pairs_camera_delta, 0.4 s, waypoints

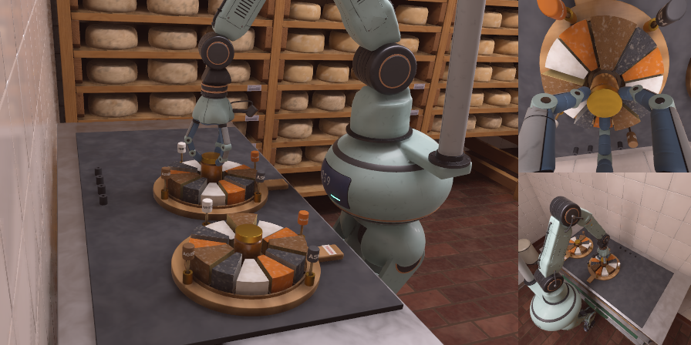R -113 -39 1215, -7 92 39, -37 34 -87, 44, tips 0 -31 145, 26 15 145, -26 15 145. Base. Camera 1359, 8 -92 -39

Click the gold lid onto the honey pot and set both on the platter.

position x=-1 y=+15 z=+7 grip=-15 thumb thumb_x=+0 thumb_y=+23 thumb_z=-10 index index_x=-28 index_y=-17 index_z=-16 middle middle_x=+27 middle_y=-17 middle_z=-14 | base forward=+0 left=+0 turn_left=+0.0
